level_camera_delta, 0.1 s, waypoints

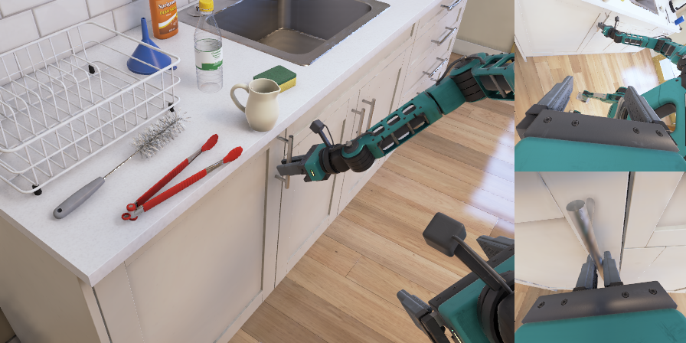R 88 801 944, -75 53 41, 48 0 88, 16. L 214 416 315, -1 66 75, 82 -43 38, 94. Camera 1539, 1 65 76, 100 -2 0

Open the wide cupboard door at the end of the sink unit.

R537501465496511494484 L500500500
